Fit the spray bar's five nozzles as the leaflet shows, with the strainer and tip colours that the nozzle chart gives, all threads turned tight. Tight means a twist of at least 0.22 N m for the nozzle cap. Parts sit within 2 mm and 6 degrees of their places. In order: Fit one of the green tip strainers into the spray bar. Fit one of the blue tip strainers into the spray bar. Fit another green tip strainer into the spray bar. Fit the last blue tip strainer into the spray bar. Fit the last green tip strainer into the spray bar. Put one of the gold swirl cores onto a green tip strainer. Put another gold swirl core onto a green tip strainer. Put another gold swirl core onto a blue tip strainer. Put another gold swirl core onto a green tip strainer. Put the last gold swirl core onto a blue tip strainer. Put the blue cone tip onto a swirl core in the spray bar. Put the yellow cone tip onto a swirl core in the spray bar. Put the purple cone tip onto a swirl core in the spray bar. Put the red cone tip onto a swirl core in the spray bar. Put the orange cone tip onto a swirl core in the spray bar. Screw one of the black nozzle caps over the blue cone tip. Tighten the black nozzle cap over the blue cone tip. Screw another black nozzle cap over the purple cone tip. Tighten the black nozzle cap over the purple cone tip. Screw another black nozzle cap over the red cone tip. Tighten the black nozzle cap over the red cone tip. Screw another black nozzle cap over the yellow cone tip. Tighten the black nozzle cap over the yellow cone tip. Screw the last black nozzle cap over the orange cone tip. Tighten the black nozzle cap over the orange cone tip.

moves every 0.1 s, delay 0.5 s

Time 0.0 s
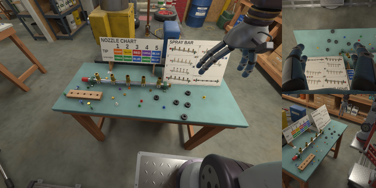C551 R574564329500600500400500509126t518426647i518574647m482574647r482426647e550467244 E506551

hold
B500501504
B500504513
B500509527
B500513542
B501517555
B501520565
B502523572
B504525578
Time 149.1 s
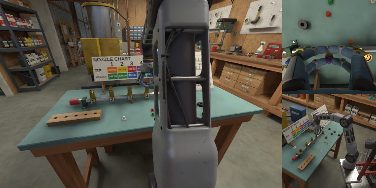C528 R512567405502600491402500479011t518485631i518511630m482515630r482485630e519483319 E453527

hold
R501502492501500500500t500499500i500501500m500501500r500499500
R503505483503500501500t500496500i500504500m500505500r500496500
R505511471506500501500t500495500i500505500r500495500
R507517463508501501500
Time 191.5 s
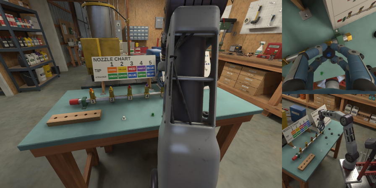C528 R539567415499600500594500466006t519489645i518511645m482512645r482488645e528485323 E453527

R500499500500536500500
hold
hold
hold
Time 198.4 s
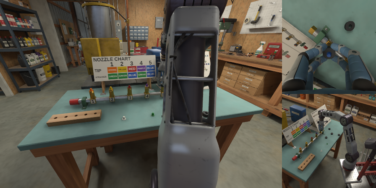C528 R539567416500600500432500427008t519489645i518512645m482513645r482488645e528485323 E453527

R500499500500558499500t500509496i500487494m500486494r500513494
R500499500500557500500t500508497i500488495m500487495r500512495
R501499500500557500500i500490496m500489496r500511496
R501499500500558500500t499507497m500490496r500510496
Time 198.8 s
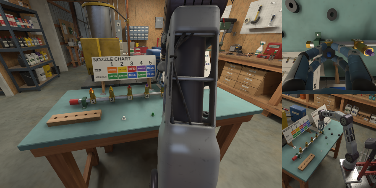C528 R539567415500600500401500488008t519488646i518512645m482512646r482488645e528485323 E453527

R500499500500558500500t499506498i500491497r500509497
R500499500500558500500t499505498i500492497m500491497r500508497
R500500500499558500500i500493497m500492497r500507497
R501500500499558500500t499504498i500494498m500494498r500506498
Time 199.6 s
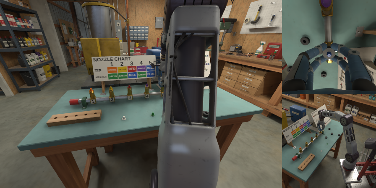C528 R539567416500600500501500600008t519488646i518512646m482513646r482487646e528485323 E453527

R500500500500557500500t500507497i500492497m500491496r500510496
R500500500500557500500i500491497m500490496r500511496
R500499500500558500500
R500499500500558500500
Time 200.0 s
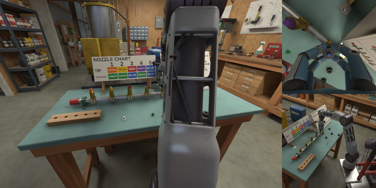C528 R539567416500600500565500576009t519487646i518512646m482513646r482486646e528485323 E453527

R501499500500558500500r501509497
R500500500499558500500
R500500500499558500500
R500499500500558499500
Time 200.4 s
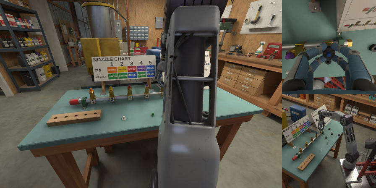C528 R539567416500600500600500496008t519488646i518512646m482513646r482487646e528485323 E453527

R500499500500554499500t499505498i501493497m501491497r501509497
R500499500500535500500i501493497m501492497r501509497
R500500500500515500500i501493497m501492497r501508497
Rt499503499i501496499m501495498r501505498
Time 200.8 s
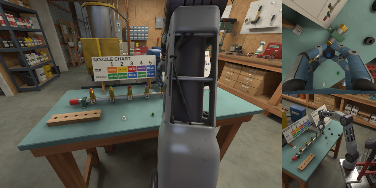C528 R539567415500600500567500425008t519488646i518512646m482513646r482487646e528485323 E453527

Ri501496499m501495498r501505498
Ri501496499m501495498r501505498
R500500500500499500500t500502499i500498499m500497499r500503499
R500500500500498500500t500501500i500499500m500499500r500501500
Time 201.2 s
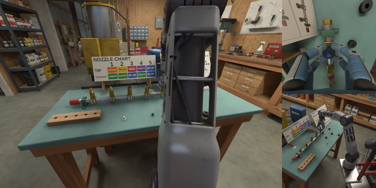C528 R539567415500600500512500401008t519488646i518512646m482513646r482487646e528485323 E453527

R500500500500497500500t500499500i500500499m500501500r500499500
R500500500500497500500i500501500
R500500500500494500500t500499500m500501500r500499500
R500500500500487500500t500498500i500501500m500502500r500499500
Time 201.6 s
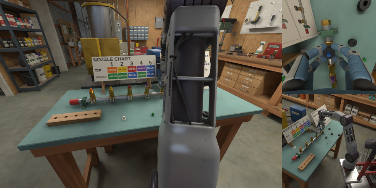C528 R539567416500600500512500401009t519488646i518513646m482513646r482487646e528485323 E453527

R501500500500474500500t500494500i500505500m500506500r500495500
R501500500500458500500t499491500i500508500m500509500r500492500
R500500500500447501500t499491500i500508500m500509500r500492500
R499500500500443501500t500496500i500504500m500503500r500496500
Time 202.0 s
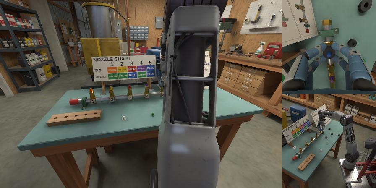C528 R538567416500600500517500401012t519487646i518514646m482514646r482485646e528485323 E453527

R500500500500442500500t501500500r500499500
R500500500501441500500t500502500r500501500
R500500500501441500500
R500500500500442500500
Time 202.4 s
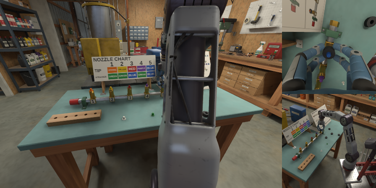C528 R539567415500600500563500422026t518478647i518521646m482522646r482479646e528485323 E453527

R500500500500442500500
R500500500500442501500
R500500500500442501500
R500500500500442500500
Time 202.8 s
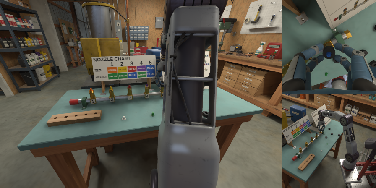C528 R539567416500600500600500492028t519479646i518522646m482522646r482478646e528485323 E453527

R500500500500442500500
R500500500500442500500
R500500501500441501500
R500500500501441501500
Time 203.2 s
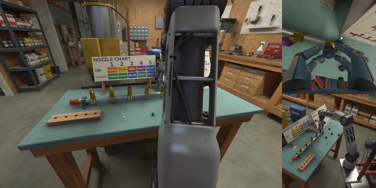C528 R539567416500600500581500559027t518479646i518522646m482522646r482478646e528485323 E453527

R501500500501442500500
R500500500500442500500
R500500500500442500500
R500500500500442500500
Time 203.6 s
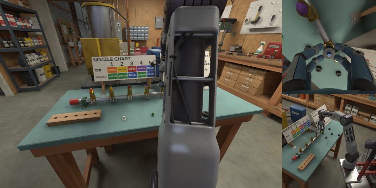C528 R539567415500600500514500599027t518479646i518522646m482522646r482478646e528485323 E453527

R500499500500454500500
R500500500500475500500
R500500500
hold
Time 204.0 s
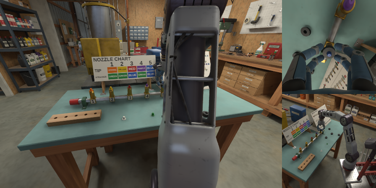C528 R539567416500600500430500571027t518479646i518522646m482522646r482478646e528485323 E453527

hold
R500500500500501500500t500503500i500498500m500497500r500503500
R500500500500502500500t500505500i500496500m500496500r500504500
R500500500500503500500r500504500
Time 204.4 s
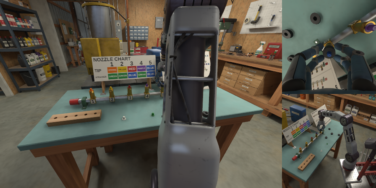C528 R539567415500600500407500536027t518479646i518522646m482522646r482478646e528485323 E453527

R500500500500503500500t500505500i500496500m500496500r500504500
R500500500500503500500t500505500i500496500m500496500r500504500
R500500500500503500500t500502500i500496500m500496500r500504500
R500500500500503500500t500499500i500496500m500496500r500504500
R500500500500504500500i500501500m500496500r500504500
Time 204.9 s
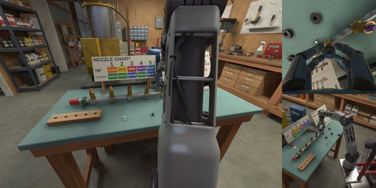C528 R539567416500600500408500538022t518482646i518520646m482519646r482481646e528485323 E453527

R500500500500510500500t500502500i500499500m500499500r500501500
R500500500500518500500t500511496i500488495m500488495r500512495
R500500500500533500500t500517493i500478491m500479490r500521490
R500500500500546500500t500517492i500478490m500478489r500522489
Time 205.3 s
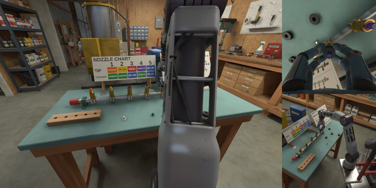C528 R539567416500600500409500542016t518485647i518517646m482516646r482485646e528485323 E453527

R500500500500554500500t500515493m500480490r500520490
R500499500499555500500t499516492i500478489m500480490r500519490
R500499500499556500500t499517491i500475487m500478488r500522488
R499499500500556500500t499520490i500472485m500475486r500524486
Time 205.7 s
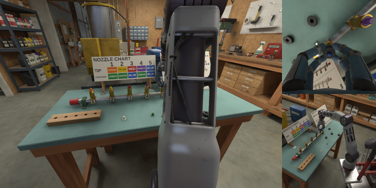C528 R539567416500600500416500554014t518486647i518516646m482514646r482487646e528485323 E453527

R499499500500555499500t499521489i500471484m500474485r500526485
R499499500500555500500i500471485
R500499500500555500500
R500499501500556500500
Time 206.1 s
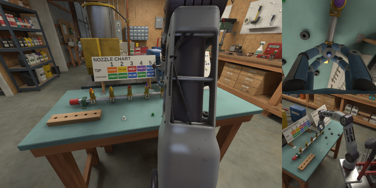C528 R539567416500600499478501598010t519488646i518514645m482511645r482490645e528485324 E453527

R499499501500556499500
R499499501500556499500
R499499501500555500500
R500499501500554500500
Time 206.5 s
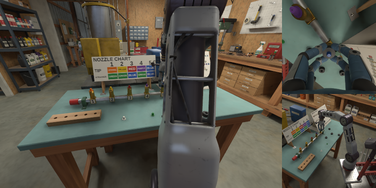C528 R539567415500600500552500585009t520488646i518513645m482510645r482490645e528485323 E453527

R500499501500550500500
R500498502500544499500
R500498502500538500500i501472485m501475486r501524486
R501498502500533500500m501477487r501522487
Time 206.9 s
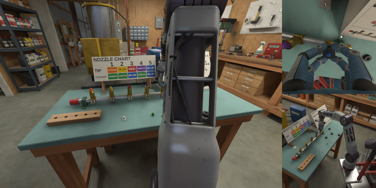C528 R539567415500600500594500534009t520488646i518513645m482510645r482490645e528485323 E453527

R501498502500528500500
R501498502500523499500t498521489i501471484m501478488r501521488
R502498501500518500500
R502498501500514500500
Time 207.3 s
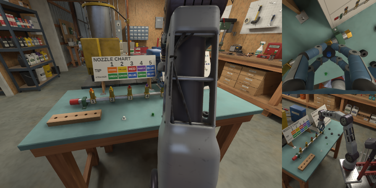C528 R538567415500600500592500461009t520488646i518513645m482509644r482492644e528485323 E453527

R502498501500509500500i501471484m501478488r501520488
Ri501471484m501479488r501520488
Ri501471484m501479489r501519489
Ri501471484m501479489r501519489
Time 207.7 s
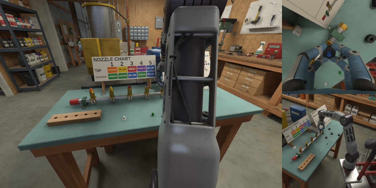C528 R538567415500600500573500432010t520488646i518513645m482508644r482494644e528485323 E453527

Ri501471484m501479489r501519489
R502498501501506499500i501471484m501479489r501519489
R502498501500513499500i501471484m502479489r502519489
R502498501500517500500i502471484m502479489r502519489
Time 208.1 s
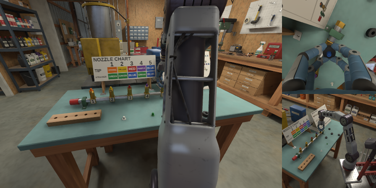C528 R538567415499600499568500427010t520488646i518513645m482508644r482494644e528485323 E453527

R502498501500516500500i502471484m502479489r502519489
R503498501501511499500i502471484m502479489r502518490
R503498501500506499500t499521489m500477486r500521486
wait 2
R502497501t498519490i500472485
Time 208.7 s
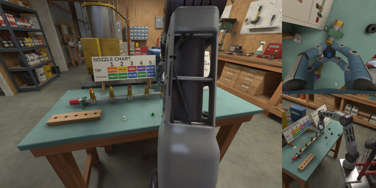C528 R538567415499600500557500418010t520487646i518513645m482508644r482494644e528485323 E453527

Rt499512494i500480490m500485492r500513492
Rt499499499i500496498m500502499r500497499
Rt499490501i500508501m500514502r500485502
Rt499489501i500510501m500516503r500482502
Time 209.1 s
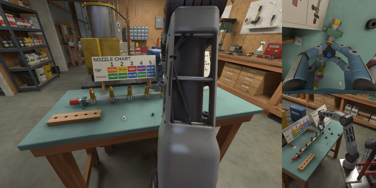C528 R538568415499600499553500415008t521489645i518513645m482507644r482494644e528485323 E453527

R502497502t498490501i500510501m500516503r500481503
Rt498495501m500510502
Rt499499500i500502500m500502500r500497500
Ri500499500r500502500
Rt500501500m500497500
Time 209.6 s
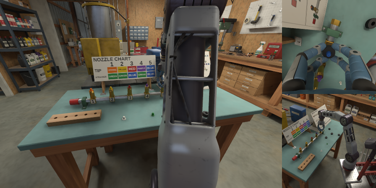C528 R538567415500600500552500414021t520481646i518518646m482517645r482484645e528485323 E453527

hold
R501495500500498500500t500495500i500505500m500504500r500496500
R501485500500495500500t500494500i500507500m500506500r500494500
R507476500500484500500t500494500m500506500
R517474500500469500500
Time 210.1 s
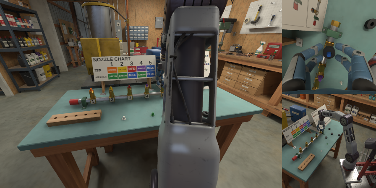C528 R539567416500600500551500414031t518477646i518524646m482525647r482475647e528485323 E453527

R528483500500456500500
R534496500500451501500
R536508500500449501500
R537512500501449500500
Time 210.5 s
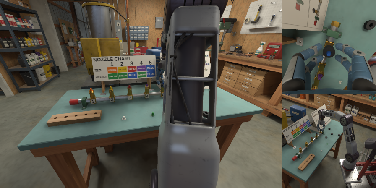C528 R539564416500600500554500416037t518473646i518526646m482526647r482474647e528485323 E453527

R537513500501448500500
R538513500500448500500
R538514500500448500500
R539517500501449500500
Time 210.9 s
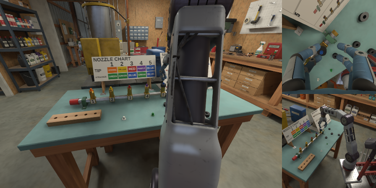C528 R550558416500600500592500462043t518470646i518530646m482529647r482471647e533486324 E453527

R540522500501449500500
R542527500501450500500
R539530499500455499500
R534528499500464499500
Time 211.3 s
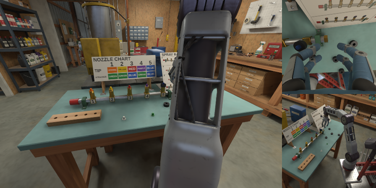C528 R565563416500600500595501532043t518470646i518530646m482529647r482471647e539488326 E453527

R524522500500474500500
R516515500500483500500
R508508501501491500500
R504504500501496499500
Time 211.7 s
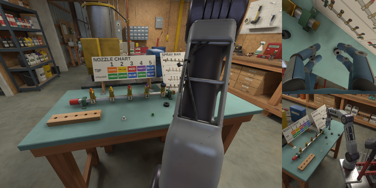C528 R582572416499600500552500586043t518470646i518530646m482529647r482471647e547492330 E453527

hold
hold
hold
hold
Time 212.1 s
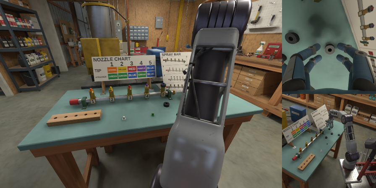C528 R591580416500600500521501598043t518470646i518530646m482529647r482471647e551495333 E453527

R500505500t500503500i500497500m500496500r500504500
R499511500499500501500t500507500i500493500m500493500r500507500
R499514500t500510500i500490500m500490500r500510500
R500513500t500511500i500489500m500488500r500511500
R500508500t500511500i500488500m500488500r500512500
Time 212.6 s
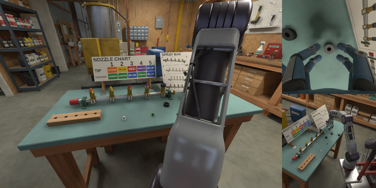C528 R591581416500600500519500598043t518470646i518530646m482529647r482471647e551495333 E453527

R500505500t500502499i500497499m500496499r500504499
Rt500506498i500491497m500491497r500509497
Rt500509496i500487495m500486494r500514494
hold
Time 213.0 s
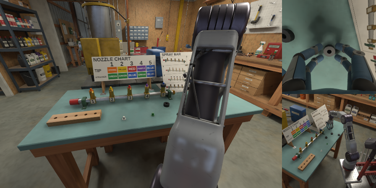C528 R591586416499600499519501598025t518480647i518521646m482520647r482480647e551496334 E453527

hold
hold
R500493500t500505498i500493497m500491496r500509497
R498486500500497500500
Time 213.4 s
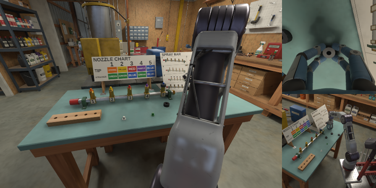C528 R591587416499600499519501598012t519486645i518514645m482513646r482487646e551496334 E453527

R486478500501484500500
R472475499500469500500i500492497
R461473498500456500500
R456475498500450500500t499507498i500491497m500490496r500511496
R453475498501448500500t499508497i500489496m500488495r500513495
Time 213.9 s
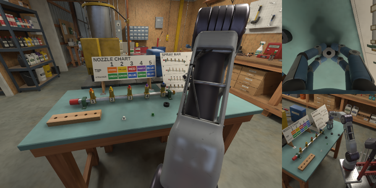C528 R591585416499600499519501598011t519487645i518513645m482513646r482487646e551496334 E453527

R453476498500448501500t499509496i500487495m500486494r500514494
R454475498500448501500
R454475498500448501500
R454475497500447500500
